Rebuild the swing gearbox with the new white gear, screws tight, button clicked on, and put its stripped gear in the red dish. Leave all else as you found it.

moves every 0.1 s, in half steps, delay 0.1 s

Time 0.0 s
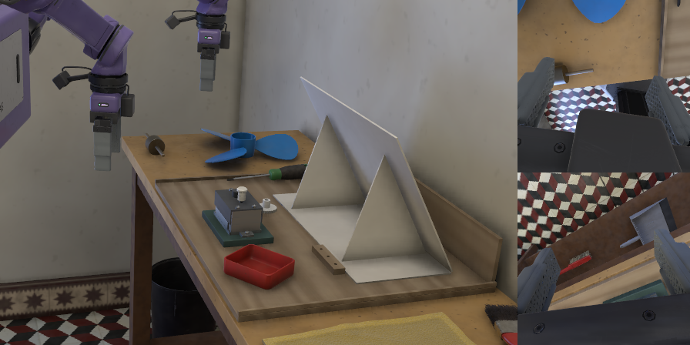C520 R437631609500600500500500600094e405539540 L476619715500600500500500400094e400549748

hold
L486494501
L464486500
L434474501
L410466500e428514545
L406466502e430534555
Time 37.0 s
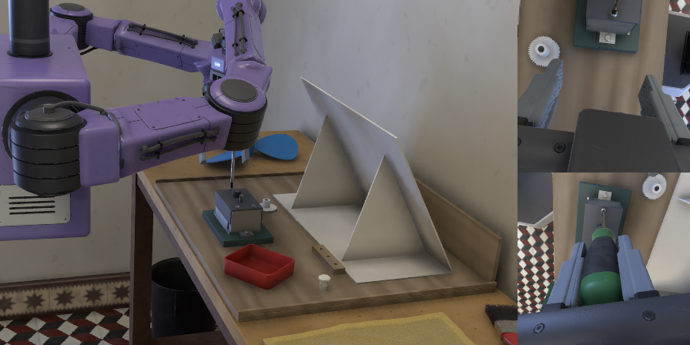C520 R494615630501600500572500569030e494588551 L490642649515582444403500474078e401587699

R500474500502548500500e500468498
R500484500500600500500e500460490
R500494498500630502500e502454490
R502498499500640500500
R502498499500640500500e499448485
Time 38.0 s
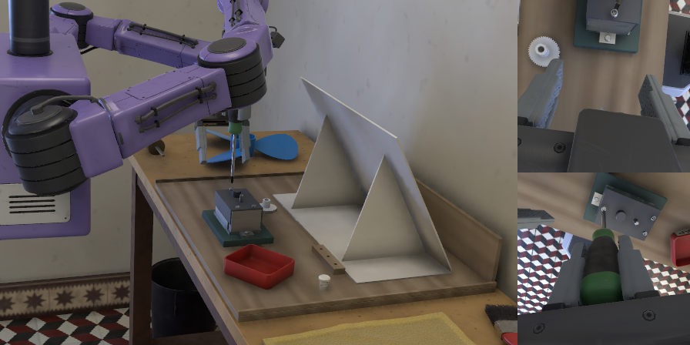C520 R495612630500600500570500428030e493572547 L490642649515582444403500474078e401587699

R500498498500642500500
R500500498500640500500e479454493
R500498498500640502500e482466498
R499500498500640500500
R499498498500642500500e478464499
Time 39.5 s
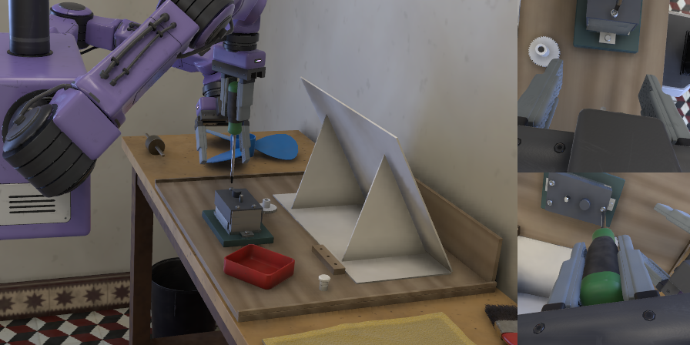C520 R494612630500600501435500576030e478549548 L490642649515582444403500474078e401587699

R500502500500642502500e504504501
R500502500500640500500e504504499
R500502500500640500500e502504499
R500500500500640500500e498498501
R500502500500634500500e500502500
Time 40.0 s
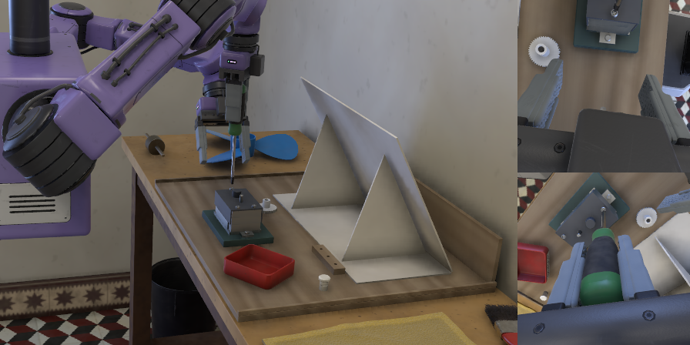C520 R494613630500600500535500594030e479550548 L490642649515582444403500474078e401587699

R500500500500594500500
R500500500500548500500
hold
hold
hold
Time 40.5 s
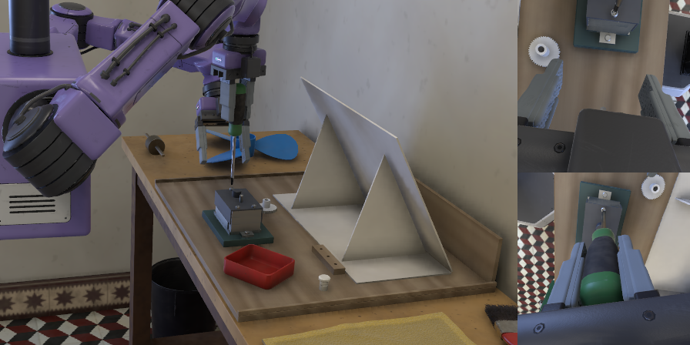C520 R494613630500600500577500564030e479550548 L490642649515582444403500474078e401587699

R500502498500502500500
R500506498
R500514498e507504496
R500518498500492500500e511508496
R498516500500452500500e522518493
R498508500500406500500e529528490
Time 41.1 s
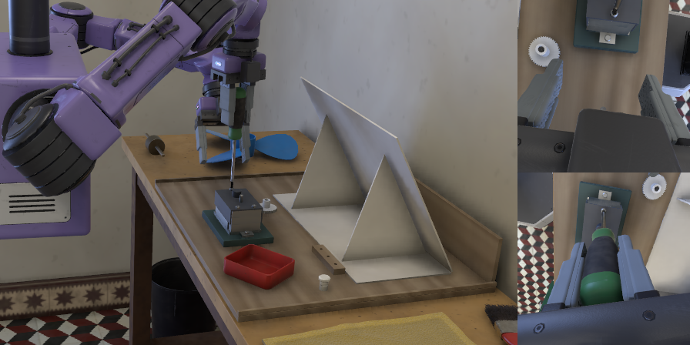C520 R494615630500600500576500565030e480550548 L490642649515582444403500474078e401587699

R498506500500370500500e538536488
R500506498500358502500
R500506498500356502500e539544491
R500506498500356502500
R500506498500356500500e534552496
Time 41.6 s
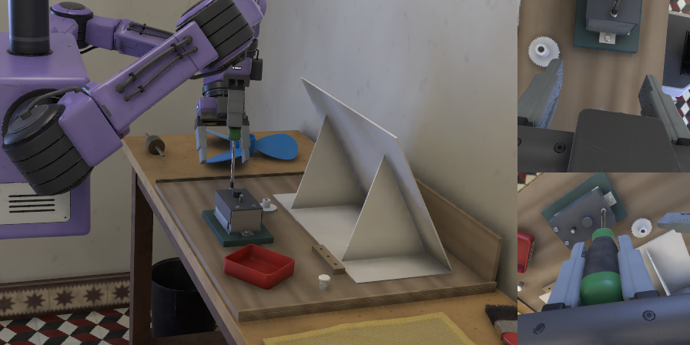C520 R494615630501600501491499600030e486557546 L490642649515582444403500474078e401587699

R500506500500354502500
R502506500500354502500e529556500
R502506500500354502500
R500506500500356502500e522556503
R500506498500356500500
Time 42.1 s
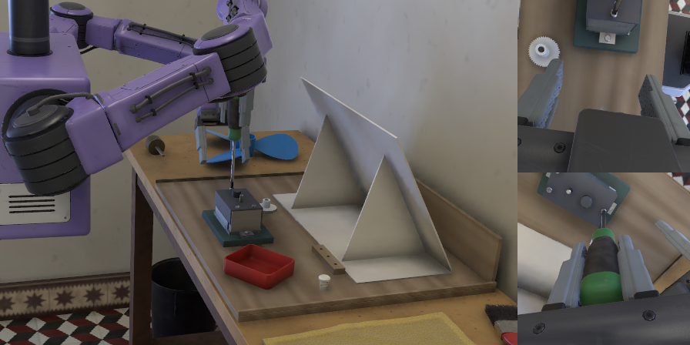C520 R494615630500600500408500539030e492567546 L490642649515582444403500474078e401587699

R500506500500356500500e515558506
R500506500500356502500e512562511
R500506500500356502500
R500506500500356502500e505558515
R500506500500356502500e502540511
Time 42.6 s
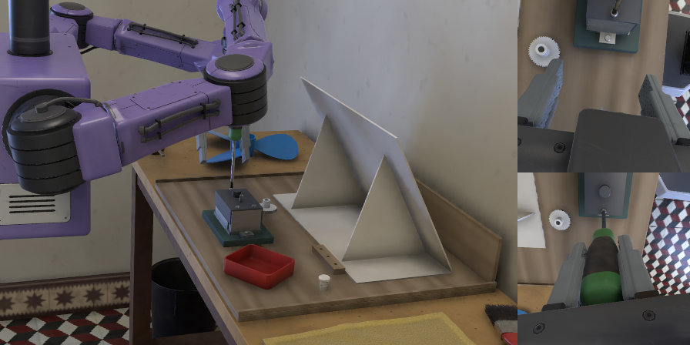C520 R495615630500600500422500437030e495578548 L490642649515582444403500474078e401587699

R500506500500354500500e501528504
R500506500500354500500e501514504
R500506500500354500500e501510504
R500506500498356501500e499502504
R500506500498356501500e499502498
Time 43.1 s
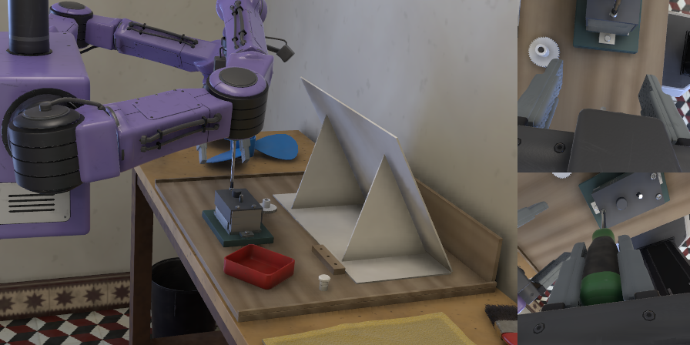C520 R495615630501600500519500402030e495583549 L490642649515582444403500474078e401586699

R500506500498356500500e500502502
R500506500500356500500e501506502
R500506500500356500500e501506502
R500506500500356500500e501504502
R500506500498354500500
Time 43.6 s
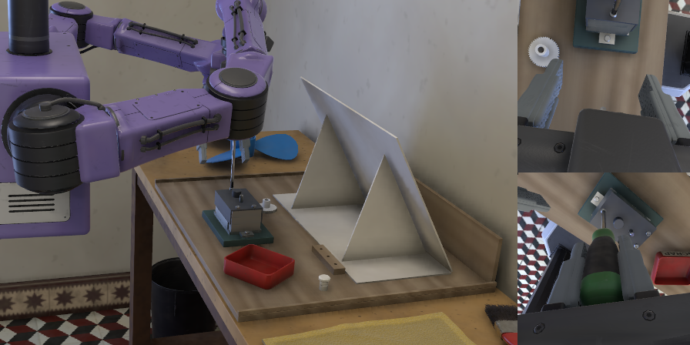C520 R494615630501600501596499471030e495584549 L490642649515582444403500474078e401586699

R500506500498354500500
R500506500498354500500
R500502498500366500500e494546515
R502490499500412502500
R502478500500474502500
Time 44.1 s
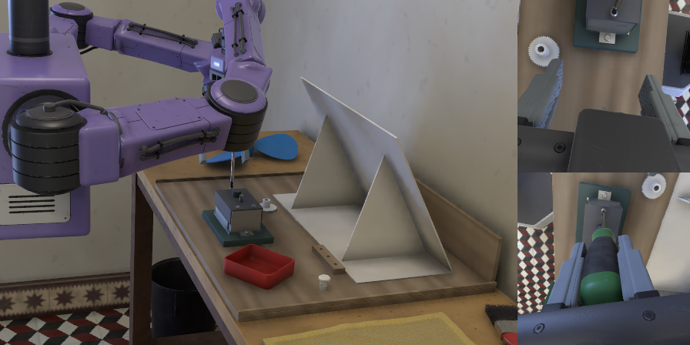C520 R494615630501600500569499573030e494590551 L490642649515582444403500474078e401587699

R502476500500548500500
R498484500500600500500e503456488
R499494498500630500500e504454482
R500498498502638500500
R502498500502640500500e501450488
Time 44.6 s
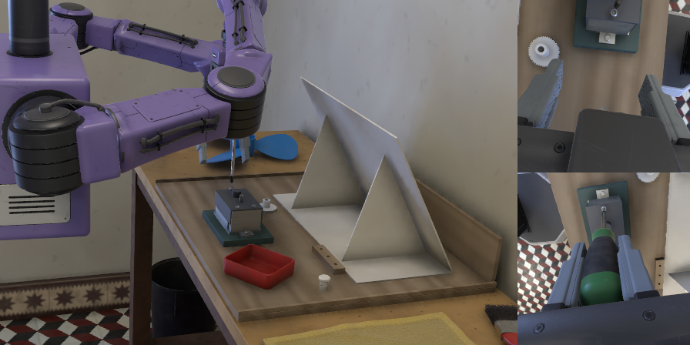C520 R494612630500600500597500526030e494584550 L490642649515582444403500474078e401587699

R502498500500642500500
R500498498500642500500
R500500498500642500500e490452489
R500498498500640500500
R500498498502640500500
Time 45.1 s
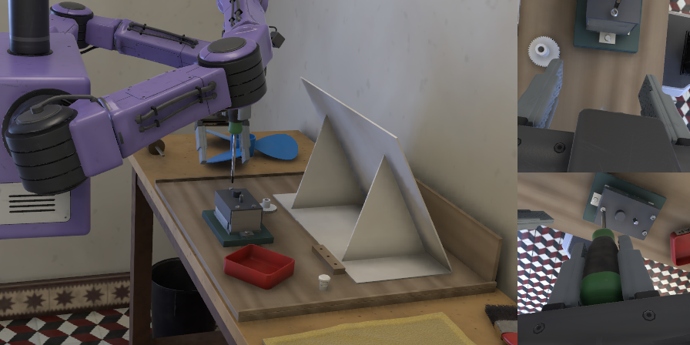C520 R495612630500600500569500428030e493572547 L490642649515582444403500474078e401587699

R500498498500640500500e483452494
R499498498500640500500
R498500500500640502500e480462499
R500498500500642500500e480464497
R500500500500642500500
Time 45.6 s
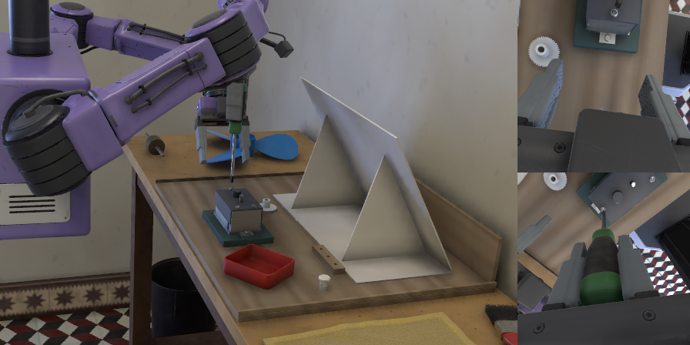C520 R495612630500600500460500408030e489560546 L490642649515582444403500474078e401587699

R499498498500642500500
R499500498500640500500e471462501
R498498500500640500500
R498500500500640500500
R500498500500640500500e463466508
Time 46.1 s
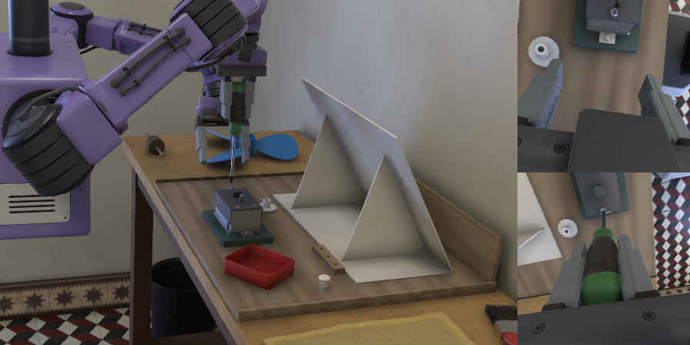C520 R494612630500600500402500480030e484554546 L490642649515582444403500474078e401587699

R500500500502640500500e474478504
R500500500502640500500e489490502
R500502500502642500500e498498500
R500500500500642502500e502500500
R500502500500642502500e500500500
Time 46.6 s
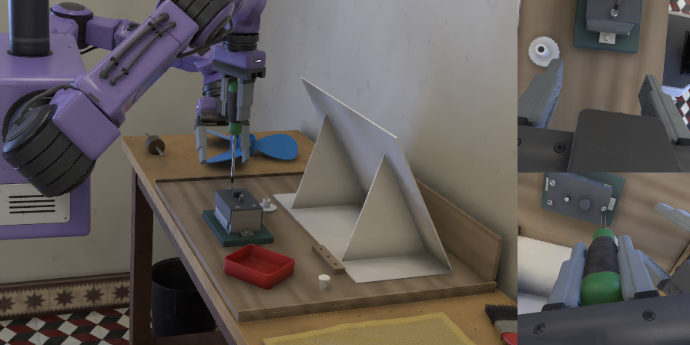C520 R494612630500600501435499576030e478549547 L490642649515582444403500474078e401587699

R498500500500640502500e502502500
R498502500500640500500e502502499
R500502500500640500500e502502500
R502502500500642500500e500500502
R502502500500634500500e498500501
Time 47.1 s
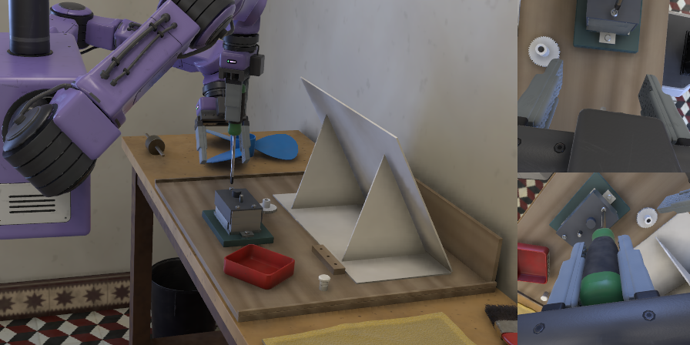C520 R494613630500600500545500589030e479549548 L490642649515582444403500474078e401587699

R500500500500594500500
R498500500500548500500
hold
hold
hold
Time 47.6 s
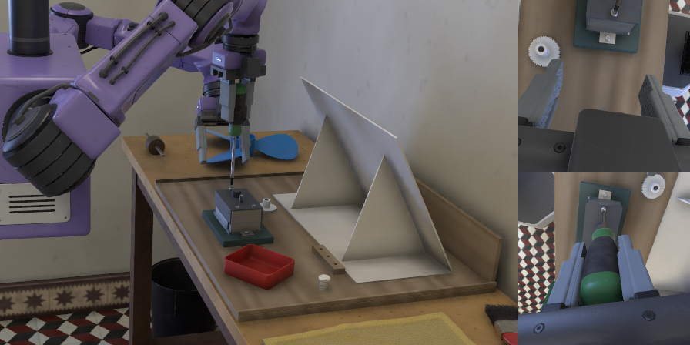C520 R494613630500600500578500563030e478549548 L490642649515582444403500474078e401587699

R502500500
R502504500
R502512500e508510502
R500518498498492500500
R500516498500452500500
R500508498500406500500e528524492
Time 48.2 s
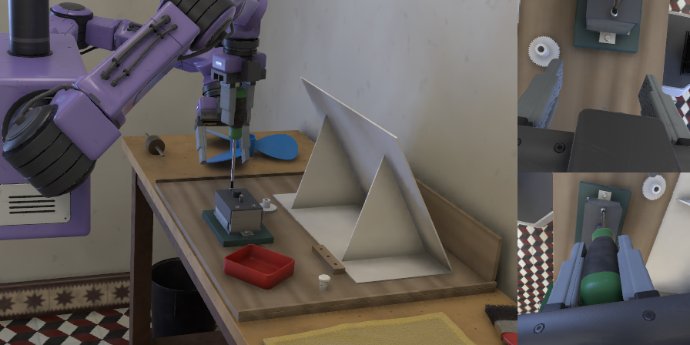C520 R495615630500600500576500565030e479550548 L490642649515582444403500474078e401587699

R500506498500370500500e539534491
R500506498498358500500
R502506499498356501500e539544493
R502506499498356500500
R502506499500356500500e534548494
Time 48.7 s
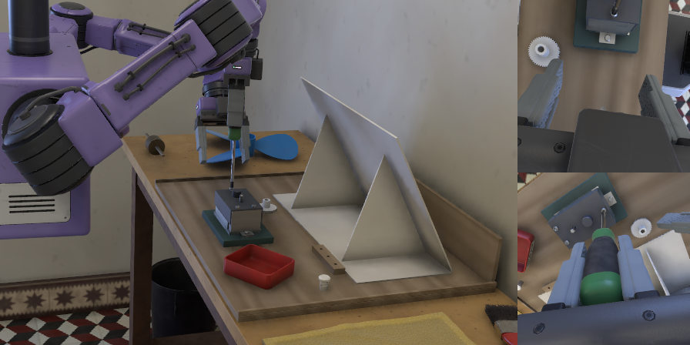C520 R494615630501600500491500600030e485556547 L490642649515582444403500474078e401587699

R502506499500356500500e531552497
R502506499498356500500
R502506499498356500500e526556502
R502506499498356500500
R502506499500356500500e522558503
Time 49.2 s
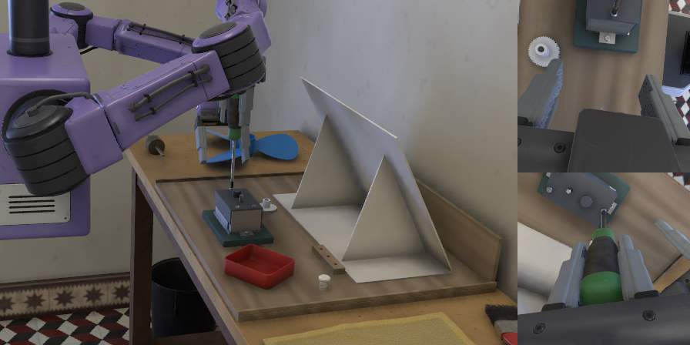C520 R494615630501600500408501539030e492566546 L490642649515582444403500474078e401587699

R504506499500356500500
R504506499500356500500e513554507
R504506501498354500500e507558512
R502506500499354498500
R502506500500356500500
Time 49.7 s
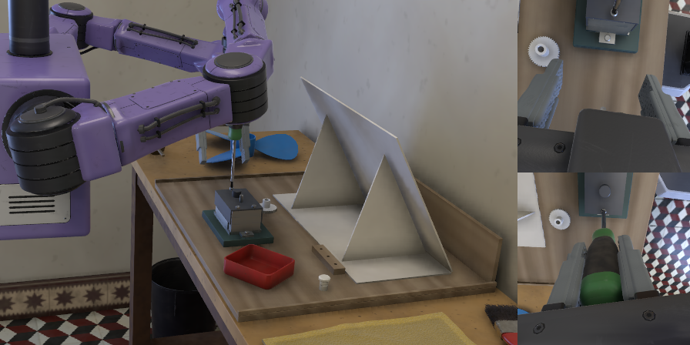C520 R495615630500600500423500437030e495577547 L490642649515582444403500474078e401587699

R502506499500356500500
R502506500500356500500e500522502
R502506500500356500500e500510500
R502506500500356500500e500502498
R501506502500356500500e500502500
